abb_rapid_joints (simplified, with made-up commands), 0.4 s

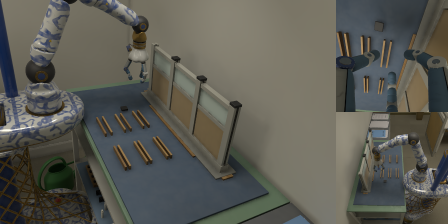R joints 4 16 1 105 -1 59 18, 483 -23 200, 0 -1 -100, 94 -34 0, 51, tips 0 -34 147, 29 17 147, -29 17 147. Torso joints 584. Base. Camera -50 -1237 818, 44 74 -51, 88 -46 9
MoveAbsJ [4.2,16.0,1.4,105.2,-0.9,58.8,17.7], v10, fine, tool0;
g_MoveTo 51.0;
Set_thumb [0.0,-33.5,146.6];
Set_index [29.0,16.7,146.7];
Set_middle [-29.0,16.7,146.8];
Set_torso [584.1];
Set_base [0.0,0.0,0.0];

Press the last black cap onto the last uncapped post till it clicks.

MoveAbsJ [-0.8,18.5,-0.9,119.9,0.5,41.7,38.2], v300, fine, tool0;
Set_index [28.5,17.2,146.7];
Set_middle [-28.9,16.6,146.8];
Set_base [0.0,0.2,0.0];
